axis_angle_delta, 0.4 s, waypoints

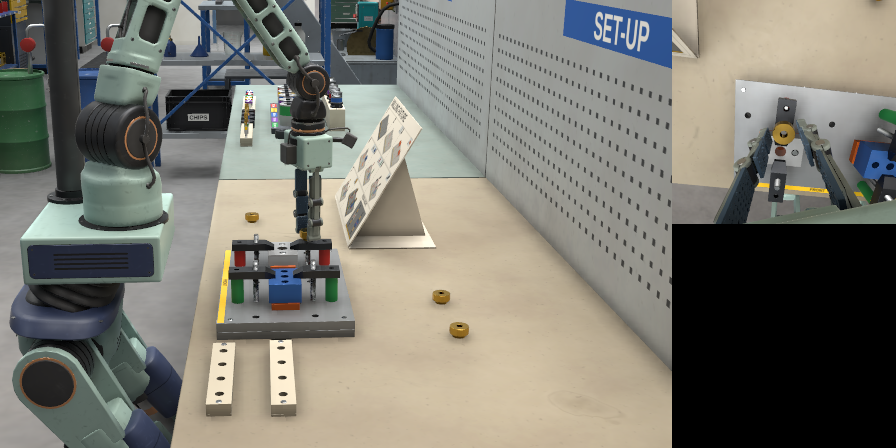R 354 167 109, 0 0 -100, 36 -93 0, 41. Base. Camera 254 -1526 630, 9 95 -29, 100 -9 1

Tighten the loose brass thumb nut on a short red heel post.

position: 0.0 0.0 0.0; rotation: 0.00 0.00 1.00 51.0
base: 0.0 0.0 0.0
